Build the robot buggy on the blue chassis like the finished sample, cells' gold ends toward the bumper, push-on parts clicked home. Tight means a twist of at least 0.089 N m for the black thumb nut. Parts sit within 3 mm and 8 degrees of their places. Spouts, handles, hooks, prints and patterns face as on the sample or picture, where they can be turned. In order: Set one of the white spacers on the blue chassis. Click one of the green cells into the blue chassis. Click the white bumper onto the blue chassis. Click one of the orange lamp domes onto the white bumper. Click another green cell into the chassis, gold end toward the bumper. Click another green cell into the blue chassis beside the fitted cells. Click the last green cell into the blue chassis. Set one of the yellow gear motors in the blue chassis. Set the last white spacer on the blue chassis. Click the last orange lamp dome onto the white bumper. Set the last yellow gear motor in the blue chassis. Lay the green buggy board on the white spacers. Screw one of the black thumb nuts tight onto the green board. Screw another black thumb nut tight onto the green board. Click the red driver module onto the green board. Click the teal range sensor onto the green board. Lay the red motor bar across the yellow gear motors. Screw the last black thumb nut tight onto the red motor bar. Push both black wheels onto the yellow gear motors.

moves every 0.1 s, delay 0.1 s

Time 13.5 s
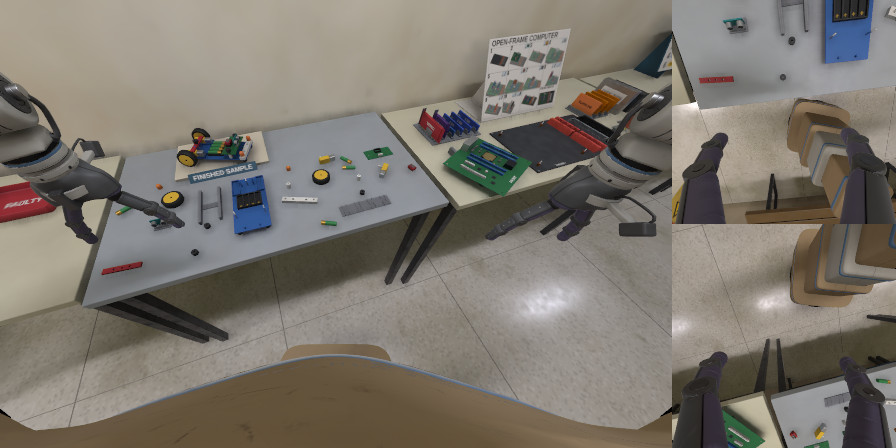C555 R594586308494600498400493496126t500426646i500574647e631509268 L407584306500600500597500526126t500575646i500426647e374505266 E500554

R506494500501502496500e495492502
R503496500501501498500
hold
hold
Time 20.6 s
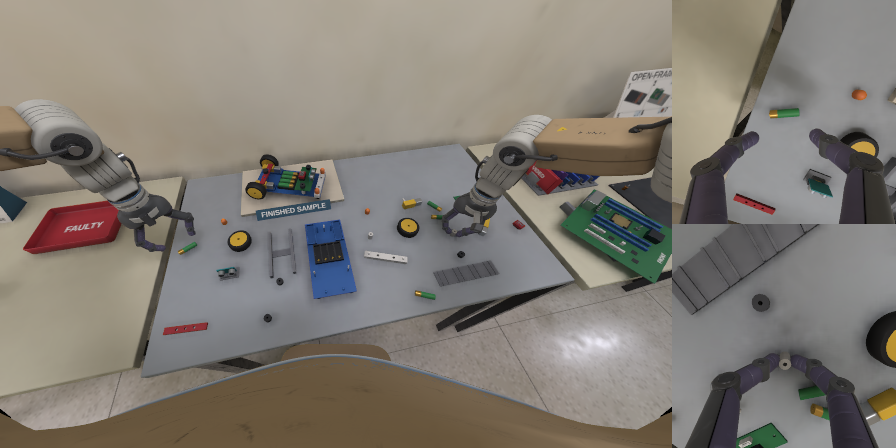C555 R588634341500600501407499536011t500487647i500515647e605533297 L397624325500600500576500565058t500538646i500463646e381526281 E500554

Rt500512494i500483492 L499515503
R499495498t500516492i500476488 L500510501
R498486497
R489480494500499500500 L500499499
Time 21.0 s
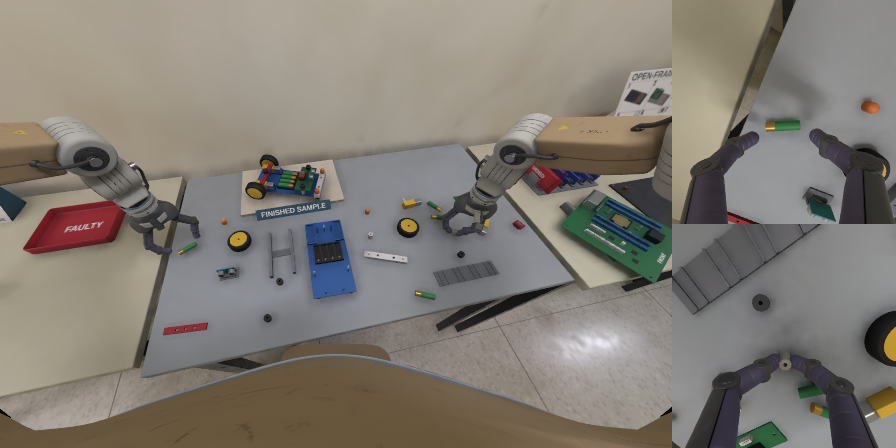C555 R587633341500600500407499536007t500489646i500513646e605533297 L396629326500600500575500566058t500538646i500463646e382529282 E500554

R474478489500497500500t500515493
R463481484500493500500t500510495i500484493
R456485481500488500500t500506497i500490496
R453489480499485500500t500508497i500487495
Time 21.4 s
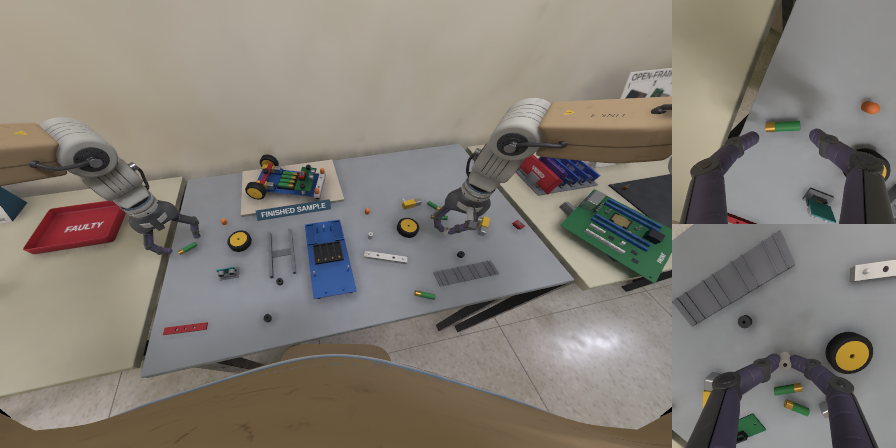C555 R575625336500600501404499529007t500489646i500513646e604527297 L396629326500600500575500566058t500538646i500463646e382529282 E500554

R452492480499484500500t500508497i500489496
R453492480499484500500t500507497i500490496
R454492481500484500500e470493509
R454492481500484500500
